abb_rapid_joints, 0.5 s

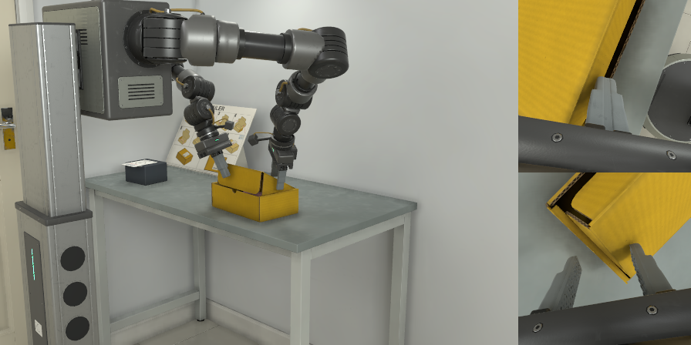R joints 87 29 -118 103 -38 -12 4, 522 -122 123, 18 35 -92, 40 83 40, 56. L joints 82 21 -113 113 -44 -27 90, 454 46 122, 20 -37 -91, -97 -19 -14, 0. Torso joints 827. Base. Camera -665 -1458 525, 63 75 -21, 77 -64 0
T_ROB_R: MoveAbsJ [86.9,28.8,-118.3,103.1,-37.8,-12.0,4.0], vmax, fine, tool0;
T_ROB_R: g_MoveTo 56.3;
T_ROB_L: MoveAbsJ [81.6,21.4,-112.8,113.0,-44.2,-27.4,89.9], vmax, fine, tool0;
T_ROB_L: g_MoveTo 0.0;
Set_torso [826.8];
Set_base [0.0,0.0,0.0];

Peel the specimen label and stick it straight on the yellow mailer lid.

T_ROB_R: MoveAbsJ [83.3,27.2,-119.3,98.4,-37.3,-8.1,3.2], vmax, fine, tool0;
T_ROB_R: g_MoveTo 55.9;
T_ROB_L: MoveAbsJ [82.2,25.4,-114.1,123.0,-45.6,-32.8,93.8], vmax, fine, tool0;
Set_base [-0.1,0.0,0.0];
